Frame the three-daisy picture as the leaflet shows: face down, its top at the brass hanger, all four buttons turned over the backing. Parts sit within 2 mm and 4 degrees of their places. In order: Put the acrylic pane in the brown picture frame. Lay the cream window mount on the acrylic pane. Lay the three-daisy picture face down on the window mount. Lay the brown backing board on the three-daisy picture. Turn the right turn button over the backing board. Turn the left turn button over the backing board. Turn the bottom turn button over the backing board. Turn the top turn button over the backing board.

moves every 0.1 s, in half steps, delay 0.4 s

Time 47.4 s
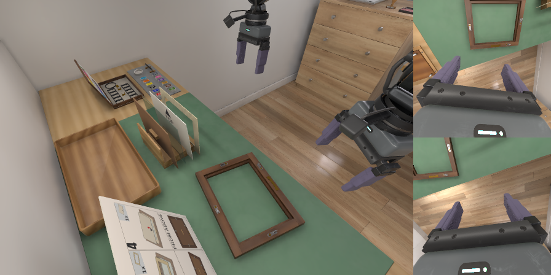C545 R534587418496599486452510587094e564476483 L563587315482598512484485598094e623486261

hold
B502497500
B507491500
B513481500
B519472500
B525464500
B530458500
B533453500
B535449500
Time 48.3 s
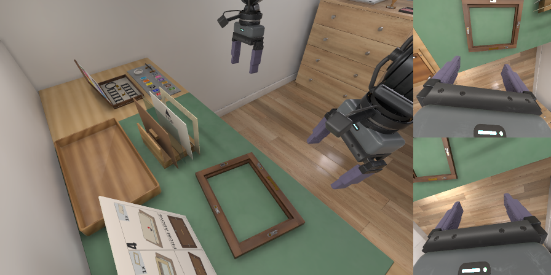C545 R528587420496599486452510587094e559476484 L556587317482598512484485598094e619486263

B537447500
B537448500
B535450500
B533453500
B529458500
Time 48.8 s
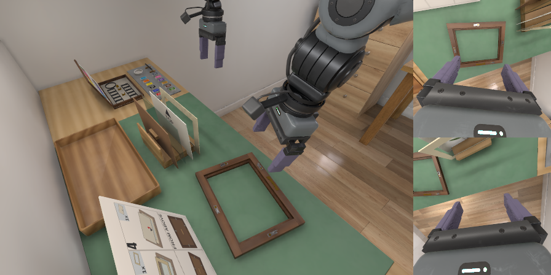C545 R499587430496599486452510587094e531476494 L527587328482598512484485598094e591486273

B525465500
B519473500
B513481500
B507490500
hold
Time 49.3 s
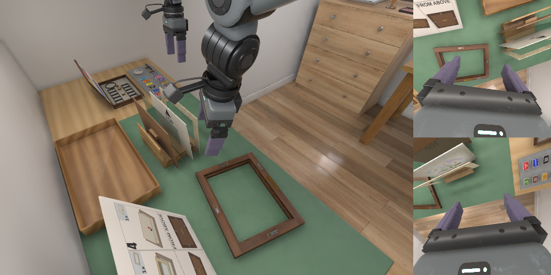C545 R468587441495599486452510587094e500476505 L496586338482598512484485598094e560486284

hold
hold
hold
hold
hold
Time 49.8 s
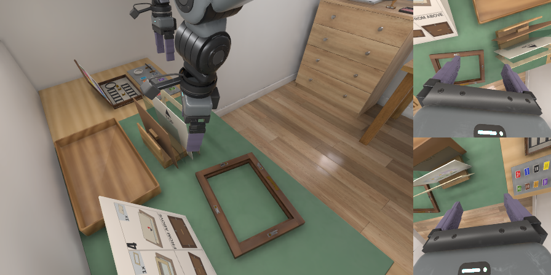C545 R460587443496599486452510587094e489476509 L488587341482598512484485598094e549486287

R499502484496488501460 L517508492498502504500
R497504470494476503460 L536516483498504507500
R498508460491468503460 L549522476498506510500
R497506459491466503500 L555524473497506511500
R496506460491466503500 L556526475497506511500
R496506457490466504460 L556526475497506511500
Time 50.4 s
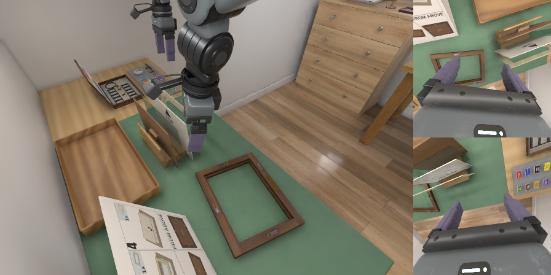C545 R460587442496599485449511585094e489477508 L490587340481597512485485598094e551486286

R496506457490466504460 L555526473497508511500
R497506459491466503460 L556526472498508510500
R497506459491466503500 L556524472500506511500e561510462
R499508458491466503500 L556524475498506513500e565516464
R497508459490466504500 L555524476497506511500e579538464
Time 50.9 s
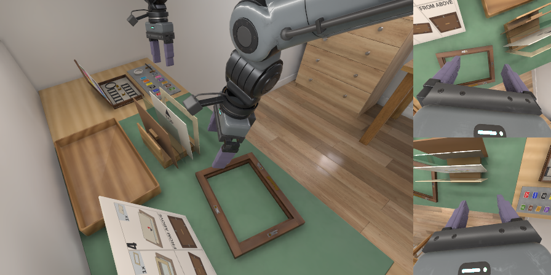C545 R459589431499597476424515564058e487487508 L505594334472595510492487599094e563489275

R497506459489466502500 L556526475497506511500e599554465
R497506459491466503500 L557526474497508511500e607550471
R499506458491466503500 L557526474497508511500e611544478
R498506460491466503500 L555524473498506513500e614540489
R497506462491466503500 L556524475498506513500e613530495
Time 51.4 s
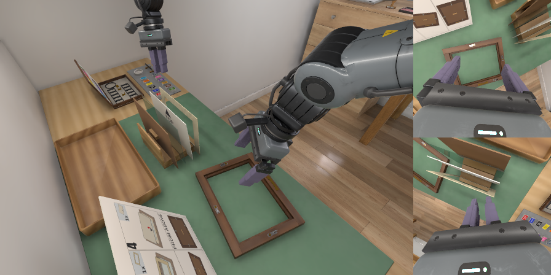C545 R458591419506595468407517534018e485502504 L520601326462592510500489599094e581496265

R498508460491466503500 L556524472497506511500e607524503
R500508459490466504500 L556526475497508511500e597516507
R497506459490466504500 L556526475498508513500e593512514
R497506462491466503500e479522457 L555524473498506513500e586506515
R498506460491466503500e474510458 L555522473498506513500e573500516
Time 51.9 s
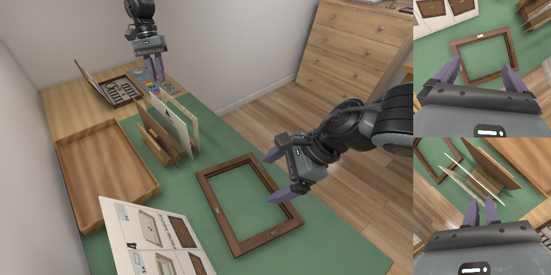C545 R458592408515592463401516500018e482515497 L536608319453588511507492599094e611507260

R498506460491466503500e474504458 L556524475497508511500e567500519
R497506462491466503500e475502455 L556524475497506511500
R498506463491466503500e475498455 L555524476498506513500
R498506466491470503500e476492460 L546520479497506511500
R497504473493476504500e480490467 L534514484498504507500
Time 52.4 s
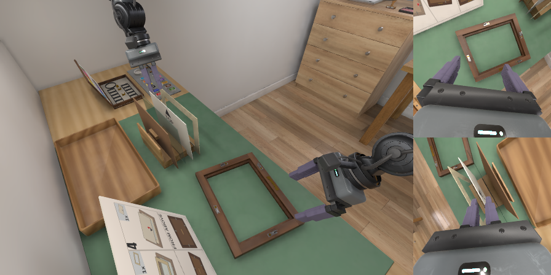C545 R457594397525589462407512466018e476522485 L551615312445582512514495599094e636510263

R498502486496486501500 L517508492500502503500
hold
hold
hold
R506526500501502501500e499500499
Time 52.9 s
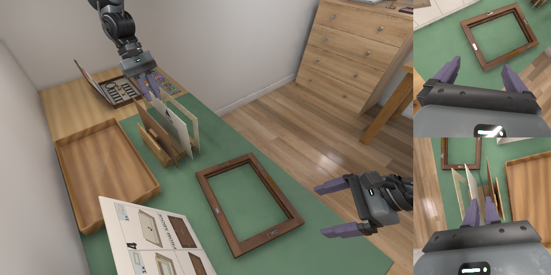C545 R457596387534587463420506440018e470521474 L565620306438577513520500598094e647508267

R510554502e500504497
R510560502 L501500501
R504550502
R501532501
R500516500
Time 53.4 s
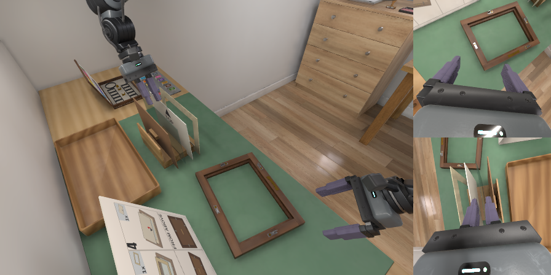C545 R457600387535587464421506439018e469521473 L565621305437577513521500598094e647508267

hold
hold
R500500500500500500482
hold
hold
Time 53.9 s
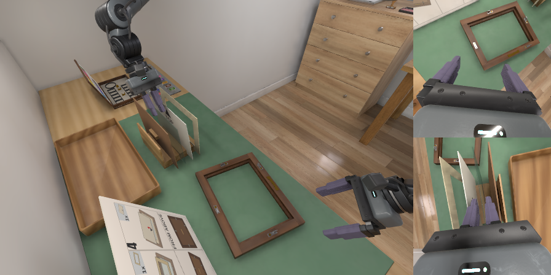C545 R458610387534587464421506439018e470524471 L565621306437577513521500598094e647508267

hold
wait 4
R499462499
R502428490e490466512
R521436464e486470497
R547464436
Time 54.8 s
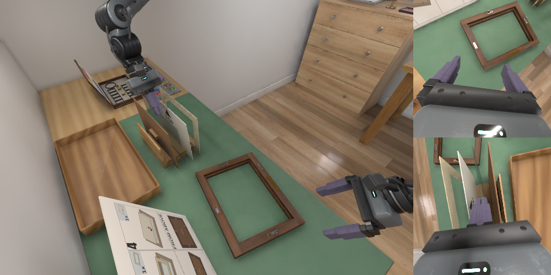C545 R458610387534587464421506439001e470524471 L565621306437577513521500598094e647508267

R563486419 L503500497
R565496414
R563500416
R563500416
R566498416
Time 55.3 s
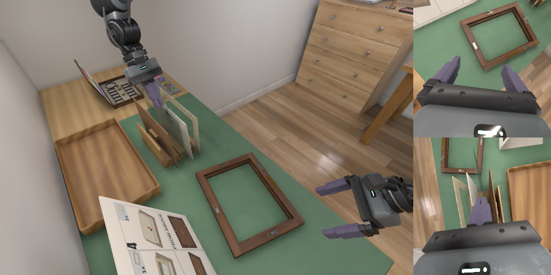C545 R464597379534587464421506439001e468520470 L565621306437577513521500598094e647508267

R568500417499500501500
R572504424496500504500
R579508432493502510500
R585512447488502517500
R593516462482502522500
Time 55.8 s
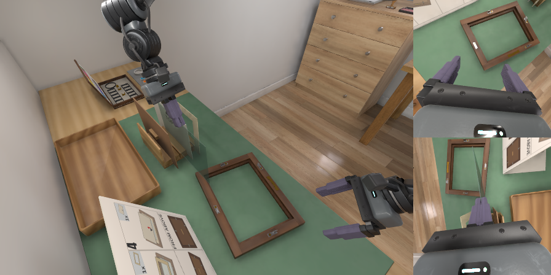C545 R482597356534587464421506439001e467527453 L565621306437577513520500598094e647508267

R596522473479502525500
R594522480478502526500
R581516484481504523500
R565512488485504519500
R538508494493502513500
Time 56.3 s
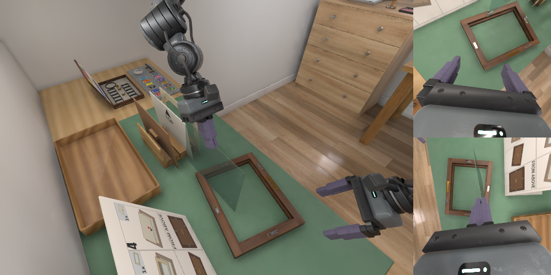C545 R504600339523587456421490440001e471536442 L565621305437577513521500598094e647508267

R516504499497500506500
hold
hold
hold
R503516500499498499500
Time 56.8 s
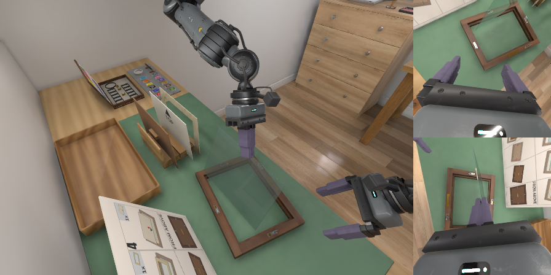C545 R524604335505582443424466445001e480547442 L566621306438577513521500598094e647508267

R504532499
R504532499
R500522497500502500500
R492512491500510500500
R486506485500516500500
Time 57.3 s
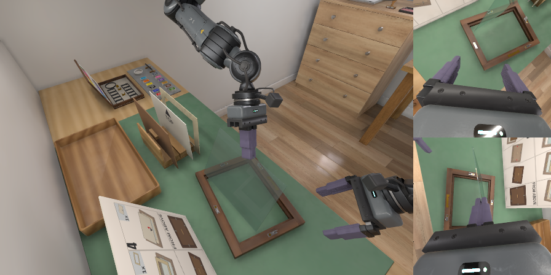C545 R525606335505581442424466445001e480547442 L565621305437577513521500598094e647508267

R484502483499520501500
R484500483499520501500
R485500484500518500500
R485500484500516500539
R492500491500510500500
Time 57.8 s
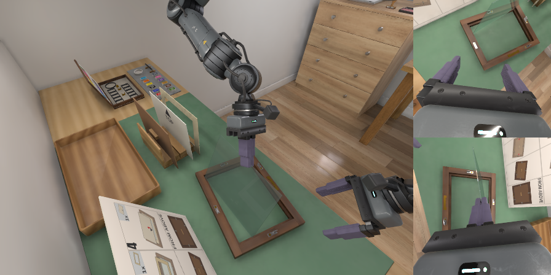C545 R523612333502582442420466450001e482549441 L565621306437577513521500598094e647508267

hold
hold
hold
hold
R503502500
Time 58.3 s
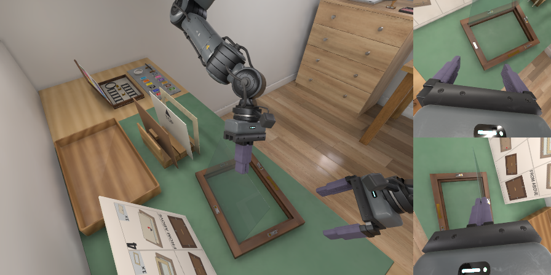C545 R520612329492581443414466463001e485551438 L566621305437577513520500598094e647508267

R525516509
R550532521
R561546527
R559554524
R553560521e508504476
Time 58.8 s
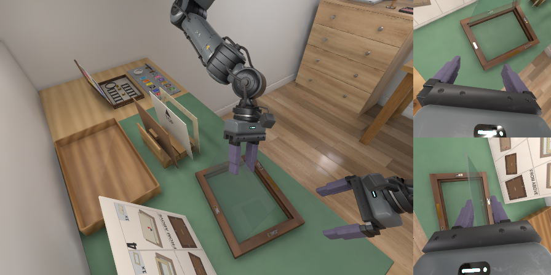C545 R520612329492581442414466463040e484551439 L565621306437577513521500598094e647508267

R549564520e507502469
R536564515e505500462
R526560514e508502465
R515544508
R511532506
